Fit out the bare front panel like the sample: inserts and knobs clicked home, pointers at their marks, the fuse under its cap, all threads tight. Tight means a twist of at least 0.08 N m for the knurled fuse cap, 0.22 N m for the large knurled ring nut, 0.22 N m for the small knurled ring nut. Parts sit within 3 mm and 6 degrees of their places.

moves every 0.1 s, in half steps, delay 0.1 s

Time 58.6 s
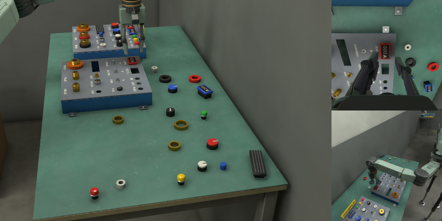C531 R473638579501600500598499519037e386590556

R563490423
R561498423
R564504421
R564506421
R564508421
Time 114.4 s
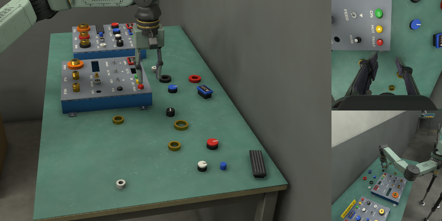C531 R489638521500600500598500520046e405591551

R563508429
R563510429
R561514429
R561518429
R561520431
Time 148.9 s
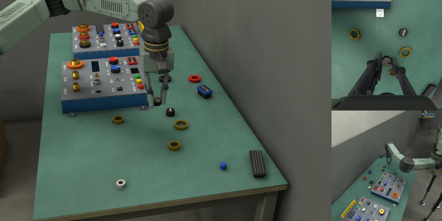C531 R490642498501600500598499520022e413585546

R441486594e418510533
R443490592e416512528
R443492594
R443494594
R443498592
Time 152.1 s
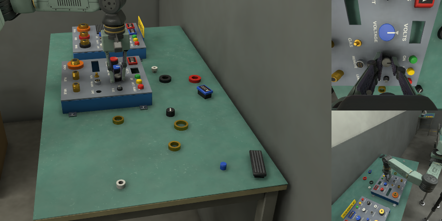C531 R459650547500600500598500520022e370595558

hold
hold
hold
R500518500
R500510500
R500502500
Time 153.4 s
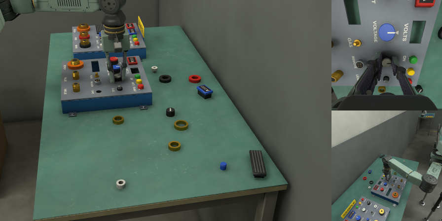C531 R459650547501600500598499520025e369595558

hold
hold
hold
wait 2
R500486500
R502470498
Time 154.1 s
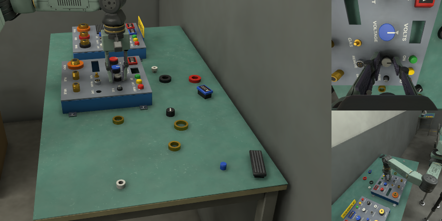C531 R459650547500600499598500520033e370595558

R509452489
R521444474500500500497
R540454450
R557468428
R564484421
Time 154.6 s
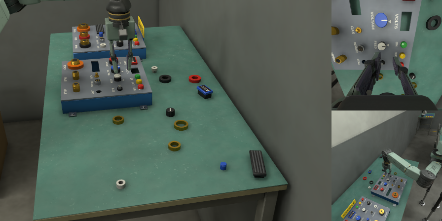C531 R467637537500600499598500520030e380587556

R566492415
R566498415
R566500417
R566504417
R566506419
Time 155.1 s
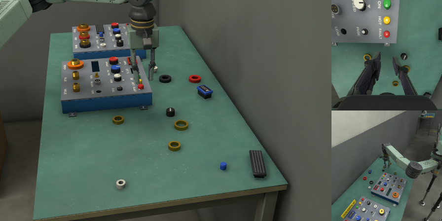C531 R484636517500600499598500520030e398585552

R566508419
R566510417
R566512415
R566514417
R564516419
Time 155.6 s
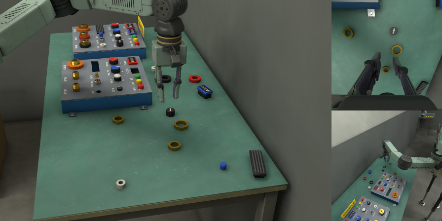C531 R501639494500600499598500520030e421584541

R564518419
R566520417
R564522419
R564524419
R566526419
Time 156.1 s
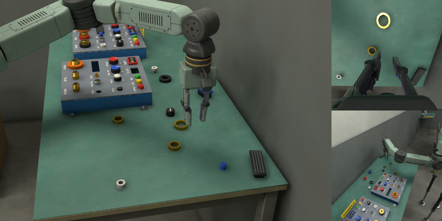C531 R519644472500600499598501520030e441587524

R563530423
R557534428
R547536441
R535534456
R523530473
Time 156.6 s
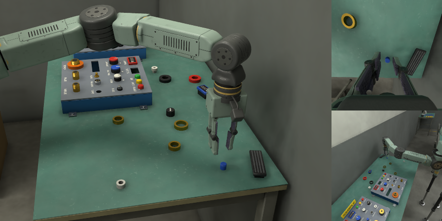C531 R533652454500600499598501520030e455593502

R512524487
R504514496
hold
R500500500
hold
R500502500
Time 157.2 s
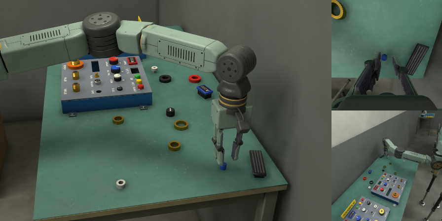C531 R536656451500600499598500520030e458596497

R496508498
R491516495
R492522497
R498524498
R500522500
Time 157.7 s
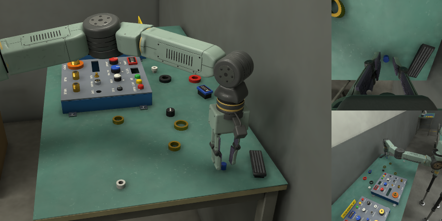C531 R535661450500600499598500520030e457598498

R500516500
R500508500
hold
hold
R500500500500500500482
hold
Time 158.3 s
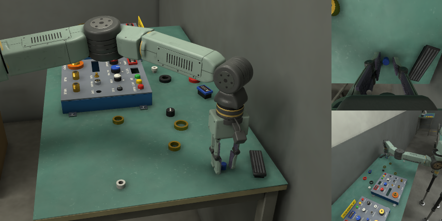C531 R535663450500600499598500520030e458599498

hold
hold
hold
hold
hold
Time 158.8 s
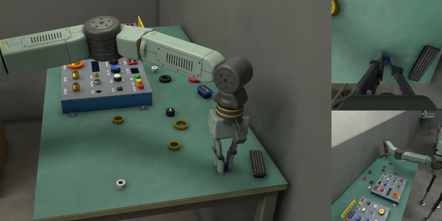C531 R535663450500600499598500520014e458599498

R500500500500500500497
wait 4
R498486504
R493472509
R479462524
R463458542
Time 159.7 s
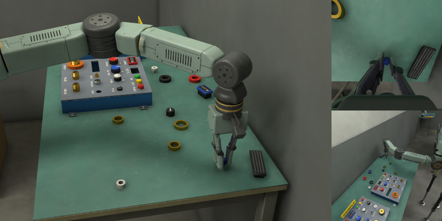C531 R533659451501600499598500520014e457598499

R449458558
R440462567
R437468571
R435472573
R433476573
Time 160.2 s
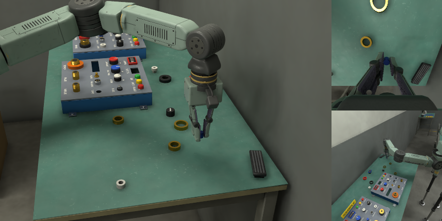C531 R519649468501600499598499520014e446591519

R431476574
R433480575
R433480577
R433482575
R435484575
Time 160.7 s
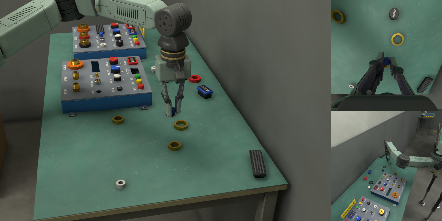C531 R499643489501600499598499520014e423586540

R433486577
R433486577
R431486576
R431488576502500502500
R433490575
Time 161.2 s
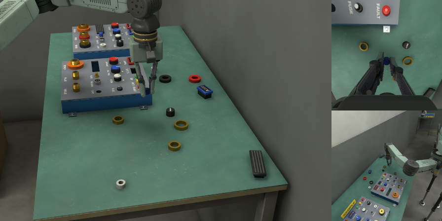C531 R481639510501600499598499520014e400584551

R433490577
R433492575
R433494575
R433496575
R433498577
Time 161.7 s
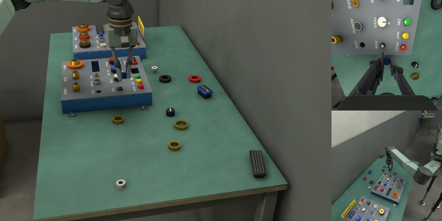C531 R465637528501600500598500520014e381585556

R435500575
R433504575
R435510571
R439518569
R454526551
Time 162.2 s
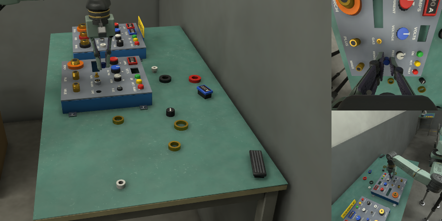C531 R446639550501600500598500520014e356590556

R470534533
R486530516
R497520506
R500510500
hold
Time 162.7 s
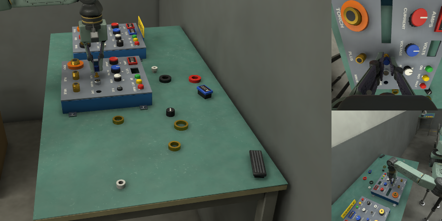C531 R442645554500600500598500520014e352594556

hold
R500500500
R500500500500500500493
R500502500500500500493
R498506500500500500493
R498508500
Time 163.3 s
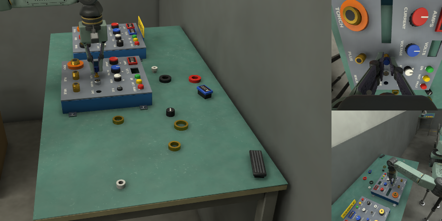C531 R441646554500600500598500520014e351594556

R500510502
R500512502
R500512500
R500510500
R500510500
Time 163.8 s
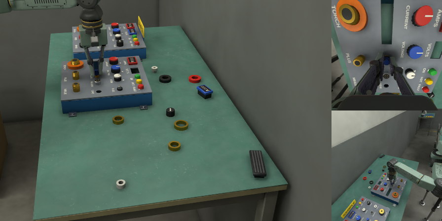C531 R441649554500600500598500520013e351595556

R500510500
R500510500
R500514500
R500518500
R500522500e500516502
R500526500e502518502
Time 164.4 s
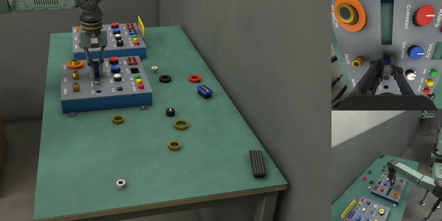C531 R441650554501600500598499520013e351597556

R500528500e500518502
R500532500
hold
hold
R500520500
R500510500
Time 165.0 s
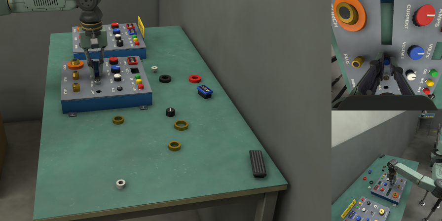C531 R441650554501600501598499520013e351598556

R500502500
R500498500
R500496500
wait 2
R500496500500500500512
hold
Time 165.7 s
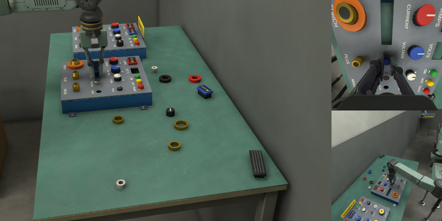C531 R441650554500600500598500520013e351597556

hold
hold
hold
hold
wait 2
R500486500
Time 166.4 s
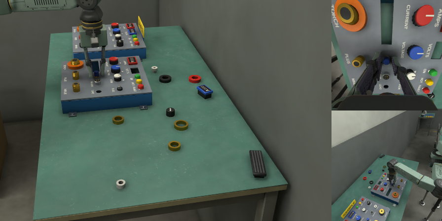C531 R441649554500600500598500520025e351597556

R500468500
R504446502
R511434507500500500512
R535438524
R561452545
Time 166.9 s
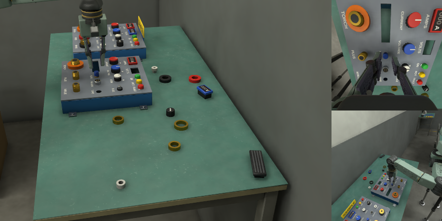C531 R442639555500600500598500520027e353592555

R578466558
R580478558
R586486560
R585496562
R585508562
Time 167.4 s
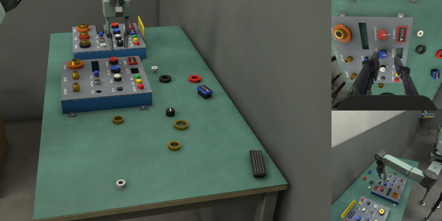C531 R462630569500600499598500520037e374587557

R582520560
R580536558
R574552555
R557570543
R541582531
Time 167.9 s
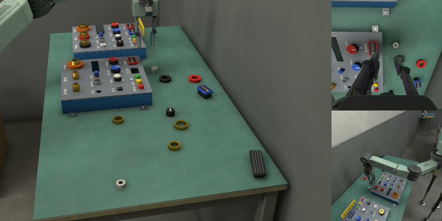C531 R483636584500600499598500520037e400591553

R524580519
R511570509
R504550502
R500534500
R500518500
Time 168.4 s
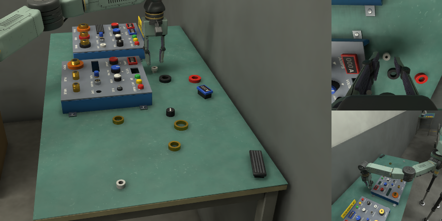C531 R489654589500600500598500520037e407600552

hold
hold
hold
R500504498
R500510498
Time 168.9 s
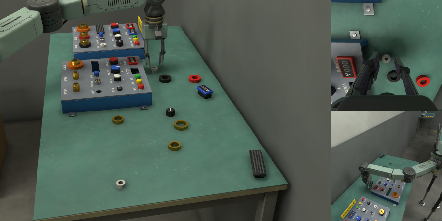C531 R489656589500600500598500520037e407601552

R500514498
R500512500
R500512500
R500512500
hold
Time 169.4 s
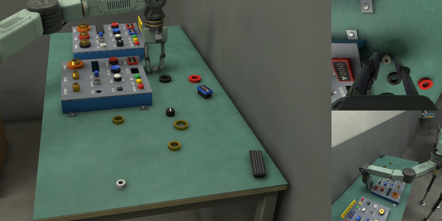C531 R489660588500600500598500520037e406602552

hold
R498500500500500500482
hold
hold
hold
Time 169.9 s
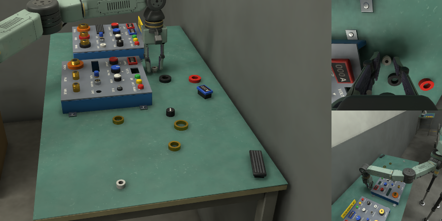C531 R489660588500600500598500520026e406603553

hold
R502500500500500500496
hold
R500500500
hold
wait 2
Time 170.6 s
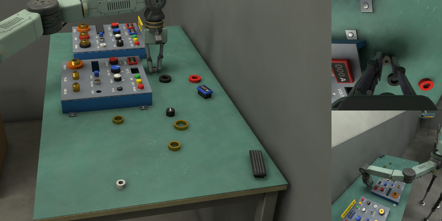C531 R489660588500600500598500520021e406603553

R500486500
R500468500
R498444498
R495428493
R488416482
R479410471
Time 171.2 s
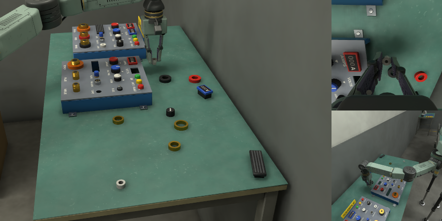C531 R488647587501600500598499520021e405595552

R469414458
R460424445
R452440432498500502500
R446456425
R443470419
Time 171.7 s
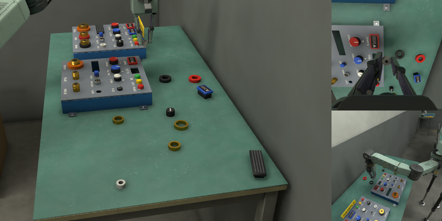C531 R480629575501600501598499520021e394586554

R441482417
R440492414
R440502414
R440512414
R440522414
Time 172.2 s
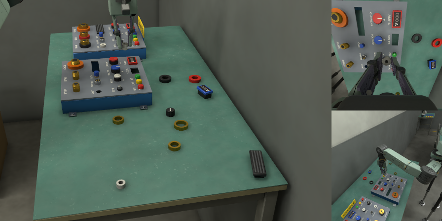C531 R462624551501600501598499520021e372583555

R443530419
R447540423
R452554432
R464562447
R479564469
